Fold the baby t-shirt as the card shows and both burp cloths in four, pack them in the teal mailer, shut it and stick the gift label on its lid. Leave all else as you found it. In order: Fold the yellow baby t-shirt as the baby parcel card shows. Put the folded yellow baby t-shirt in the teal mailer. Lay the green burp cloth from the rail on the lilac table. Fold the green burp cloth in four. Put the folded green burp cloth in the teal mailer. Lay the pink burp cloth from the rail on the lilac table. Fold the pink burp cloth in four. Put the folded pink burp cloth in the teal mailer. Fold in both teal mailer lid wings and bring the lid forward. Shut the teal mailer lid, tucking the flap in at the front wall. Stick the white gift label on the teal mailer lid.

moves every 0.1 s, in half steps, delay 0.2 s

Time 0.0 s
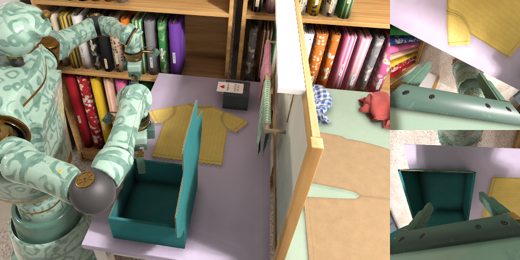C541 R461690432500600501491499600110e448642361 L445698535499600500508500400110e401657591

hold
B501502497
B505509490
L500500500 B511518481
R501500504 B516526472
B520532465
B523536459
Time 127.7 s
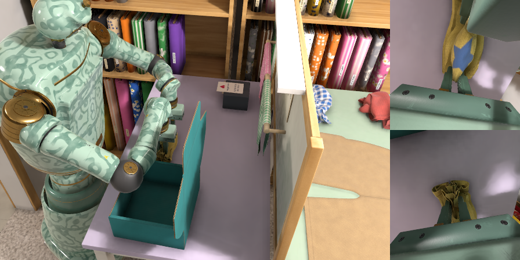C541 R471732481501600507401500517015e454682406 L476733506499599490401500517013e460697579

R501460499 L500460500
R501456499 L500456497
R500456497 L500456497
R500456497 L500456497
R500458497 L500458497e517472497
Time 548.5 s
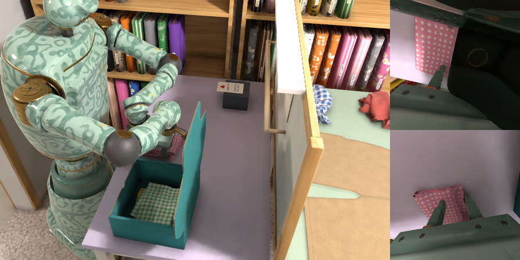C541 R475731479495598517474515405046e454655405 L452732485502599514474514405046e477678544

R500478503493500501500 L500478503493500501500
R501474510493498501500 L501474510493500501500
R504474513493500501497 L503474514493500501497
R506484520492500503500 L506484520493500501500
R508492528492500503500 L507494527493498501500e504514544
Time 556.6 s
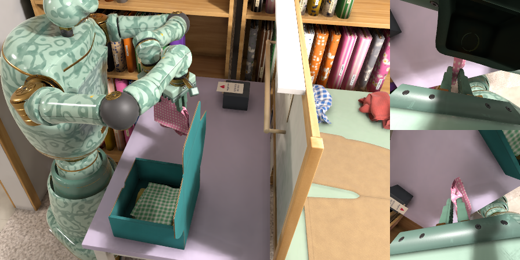C541 R489683484506599515430515430010e454629411 L471684500515599505430514430014e485643565

R482478476504526496500 L497478494504526496500e497476494
R480480474503526497500 L497480492501524496500e497476497
R479482473503524497500 L497482489501524496500e497478494
R480484474500524497500 L497484486503524497500e499486490
R484486479500522497500 L497486486501522499500
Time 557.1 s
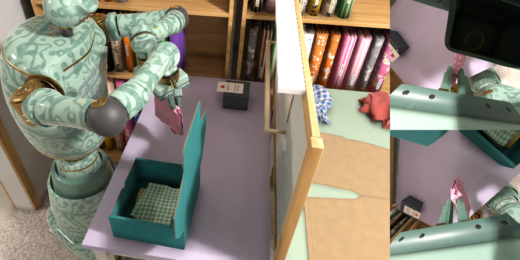C541 R484678478513598516416520449010e449628402 L471679498520598504416519449014e485637562

R489490486501518499500 L497490492501518499500
R493496493501510499500
L500498500500504500500
hold
hold
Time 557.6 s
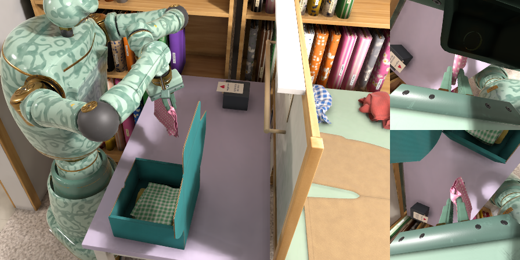C541 R482676475517597515411521460010e446627399 L471677496521598503411520460014e484636561

hold
hold
hold
hold
hold
hold
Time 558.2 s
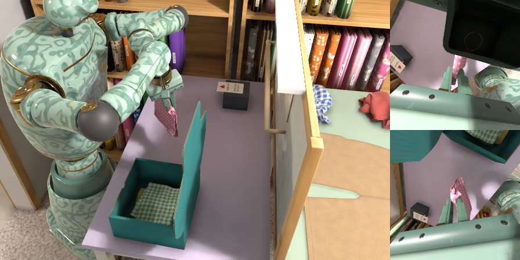C541 R482676475517597515411521460010e446627399 L471677496521598503411520460014e484636561

hold
B500499500
B500491499
B501478499
B502465498
L497500492501500499500 B503459498
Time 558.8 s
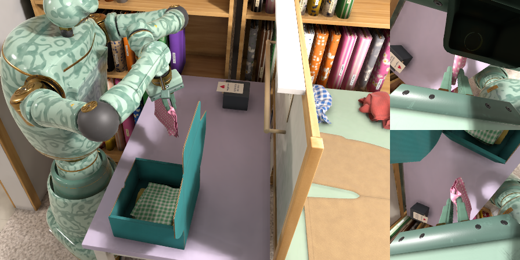C541 R481676473517598514411521460010e445627395 L471677494521598502410520460014e484636557

B502464498
B501477499
hold
hold
hold
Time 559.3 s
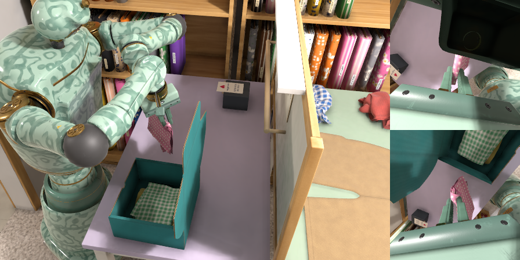C541 R479676455517597515411522461010e443627380 L468677476522598503410521461014e483636541

hold
hold
hold
hold
hold
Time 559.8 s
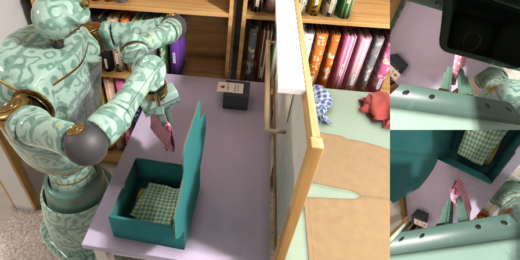C541 R479676456517597515411521461010e443627381 L468677477522598503410521461014e483636542

hold
R496498493500506500500 L499498493500506500500
R494498486500510500500 L499498487500510500500
R490498473500514500500 L499500476500514500500
R485500462500518500500 L497500466500518500500
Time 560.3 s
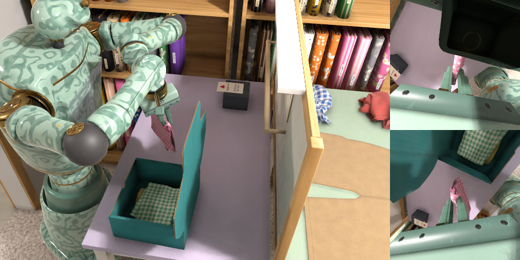C541 R479676455517597514410521463010e442627379 L468677476521598502409521463014e483637541

R480500452500520500500 L497498458499520499500e497504469
R479498445500520500500 L499498450499520499500e494502460
R478498441499522501500 L497498446499522499500
R476498439499522501500 L497500443500522500500
R479498442499520501500 L497500446500520500500
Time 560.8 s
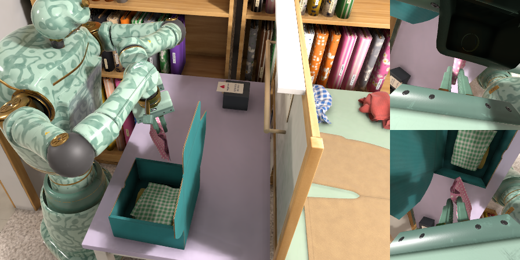C541 R475676444519597512405522478010e433628370 L468677466522598498405521478014e482639532

R480500443499520501500 L499498448497520500500
R480500443500520503500 L496498448497518500500e489524455
R480500443500518503500 L496500448499518501500
R480502441500516503500 L496502442500516503500e483512452
R480504441499516504500 L497502441499516504500e482506453
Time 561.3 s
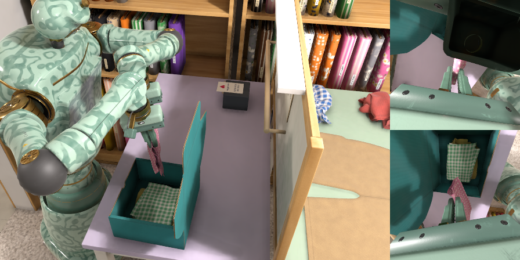C541 R470676428520598508402520496004e421630361 L468677452520598494402520496014e479644519

R482504442499516504500 L496504442499516504500
R483504446499516504500 L494504446499516504500
R483506455499516504500 L494506455500514503500e482504465
R485508465499514504500 L494506463499514501500e485502473
R485512473500510506500 L493512473499510504500
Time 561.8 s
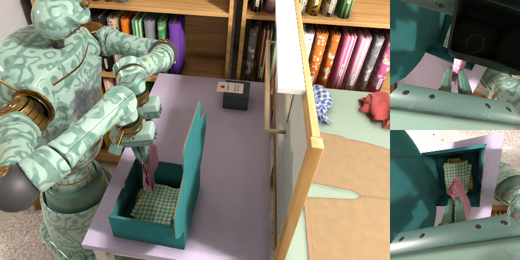C541 R465677414517598505402517510004e409634355 L467678437515599492402516510014e474646508

R484518482501506507500 L492518480499508507500
R484528484501506507500 L490528484500506508500
R484534487500506508500 L489532489501504507500
R484536493500504508500 L487536493501504507500
R486534497501504507500 L489536497501504507500
